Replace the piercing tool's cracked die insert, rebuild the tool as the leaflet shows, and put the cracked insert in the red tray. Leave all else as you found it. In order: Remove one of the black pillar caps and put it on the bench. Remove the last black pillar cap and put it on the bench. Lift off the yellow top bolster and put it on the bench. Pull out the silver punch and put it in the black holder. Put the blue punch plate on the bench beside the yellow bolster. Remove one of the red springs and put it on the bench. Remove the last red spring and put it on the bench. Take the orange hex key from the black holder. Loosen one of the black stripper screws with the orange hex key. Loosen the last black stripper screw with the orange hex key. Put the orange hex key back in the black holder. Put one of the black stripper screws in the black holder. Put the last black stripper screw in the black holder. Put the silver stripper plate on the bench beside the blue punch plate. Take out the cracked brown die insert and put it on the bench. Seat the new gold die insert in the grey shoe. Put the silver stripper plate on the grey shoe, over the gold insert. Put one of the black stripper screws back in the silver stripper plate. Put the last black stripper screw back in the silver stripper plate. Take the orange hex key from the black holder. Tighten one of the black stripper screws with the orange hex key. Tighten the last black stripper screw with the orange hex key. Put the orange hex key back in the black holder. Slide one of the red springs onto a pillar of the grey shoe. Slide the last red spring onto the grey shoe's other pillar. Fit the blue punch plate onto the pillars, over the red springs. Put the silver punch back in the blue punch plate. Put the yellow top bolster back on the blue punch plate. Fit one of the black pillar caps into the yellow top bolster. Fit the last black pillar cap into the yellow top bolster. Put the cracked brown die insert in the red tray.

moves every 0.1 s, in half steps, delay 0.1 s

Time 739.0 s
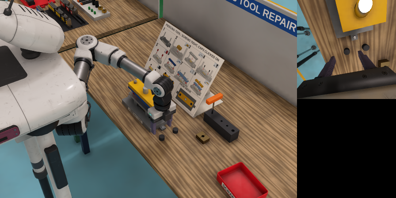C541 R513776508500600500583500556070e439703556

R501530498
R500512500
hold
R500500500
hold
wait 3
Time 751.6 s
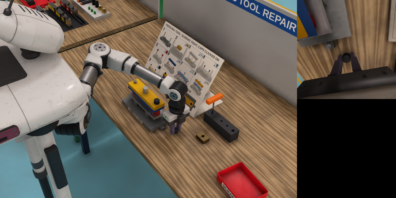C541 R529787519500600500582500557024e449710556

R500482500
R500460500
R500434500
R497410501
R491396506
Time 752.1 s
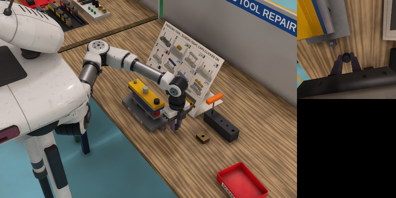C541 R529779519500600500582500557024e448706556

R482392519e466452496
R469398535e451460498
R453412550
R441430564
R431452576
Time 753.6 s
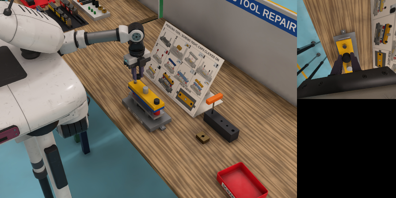C541 R486747565501600500582500557024e399698549

R493500510
hold
hold
hold
hold
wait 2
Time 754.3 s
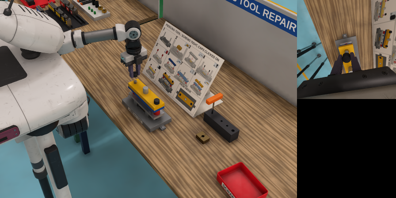C541 R484746568500600500582500557024e397698548

R500510500
R501520498
R501530498
R503532499
R502530501
R500524500
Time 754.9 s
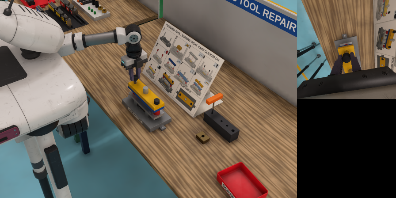C541 R484753568500600500582500557024e397701549

R500522500
R500520500
R500520500
R500516500
R501516498
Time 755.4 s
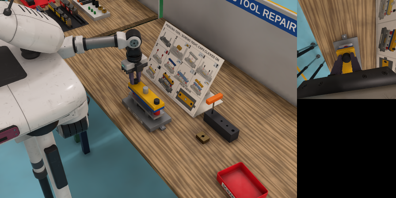C541 R484757568500600500582499557024e397703549

hold
R501508498
R501502498
R501496498
R501492498
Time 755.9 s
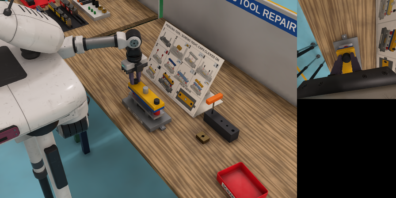C541 R484757568500600500582500557024e397703549

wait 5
R500500500
hold
hold
hold
R500500500500500500532
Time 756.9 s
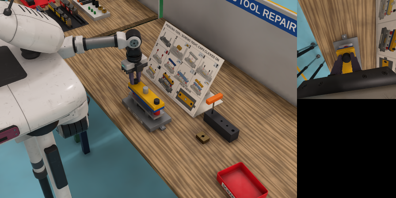C541 R484757568500600500582500557024e397703549

hold
hold
hold
hold
hold
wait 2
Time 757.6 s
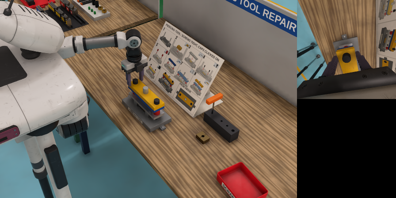C541 R484757568500600500582500557056e397703549

R501494498
R501478498
R502460497
R507444493
R522442481
R549456461
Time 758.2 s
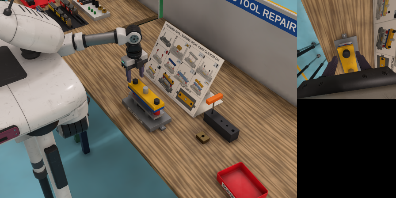C541 R485748567500600500582500557056e399697549

R570476441500502500500
R584498431
R587512426
R588522425
R590524426
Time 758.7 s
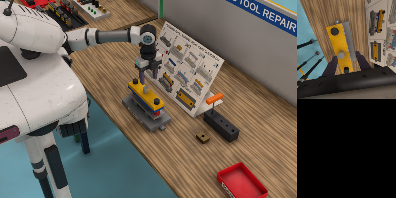C541 R504745552500600501583500556056e417694554

R590524426
R590524426
R588524425
R587526426
R589530427
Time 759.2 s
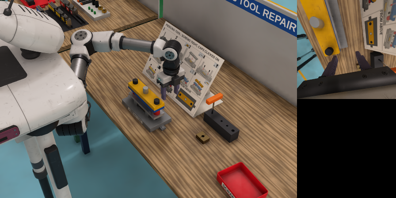C541 R527751533500600501583500556056e443694554

R586536428
R585542430
R580550433
R574564439
R563574447498500499500
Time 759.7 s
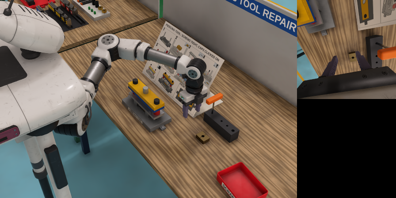C541 R548762515500600501583500556056e468699549

R548580462
R530574477
R514556490
R505534496
R500516500
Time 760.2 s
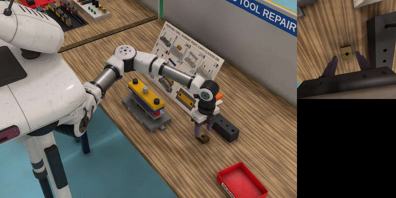C541 R557778508500600500583500556056e477707546

hold
hold
hold
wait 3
R503510499
R503520499
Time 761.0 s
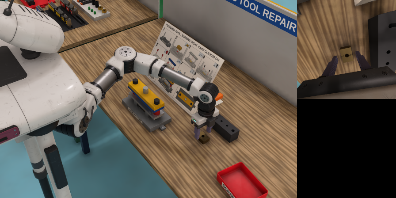C541 R557781508500600500583500556056e477708546

R503526499
R500522500
R500514500
hold
hold
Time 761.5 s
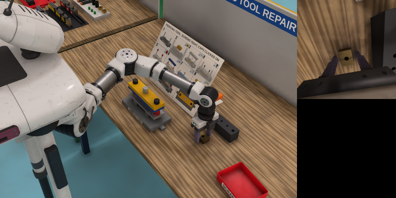C541 R558785508500600500583500556056e478711545

hold
hold
R500500500500500500460
R500500500500500500460
R500500500500500500460
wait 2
R500500500500500500460
R500500500500500500490
R500500500500500500490
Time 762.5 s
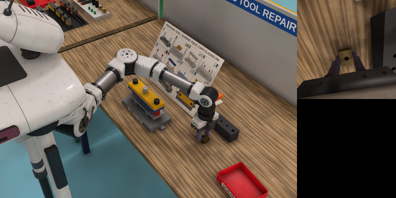C541 R558785508500600500583500556036e478711545

R500494500500500500490
R500482500
R503462495
R506440487
R514430466500502500500
R525436439500504500500
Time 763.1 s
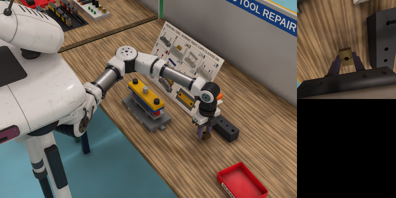C541 R559777506500600500583500556036e478707545

R536454416500506500500
R542472403
R546486398500506500500
R546496398500506500500
R544502397498506499500
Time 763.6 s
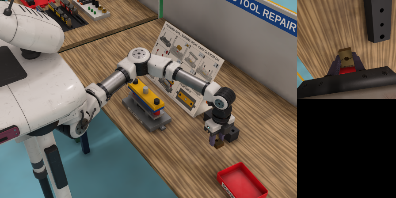C541 R569769484500600500585500552036e492702534

R544506397499506497500
R544504397
R545504395500506500500
R542504403500506500500
R538504412
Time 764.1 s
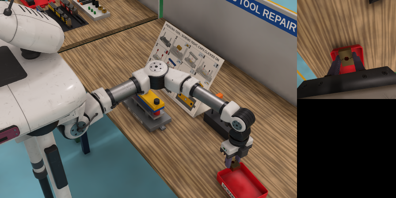C541 R581770456500600500588500548036e511705511

R529502433499504497500
R519500455
R511500476
hold
hold
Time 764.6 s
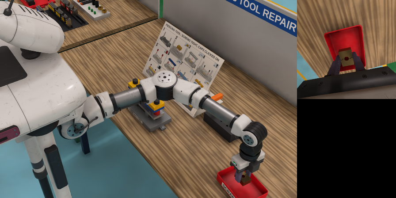C541 R586771445501600500589499546036e516706501

hold
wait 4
R500508500
R500520500
R500538500
R500550500
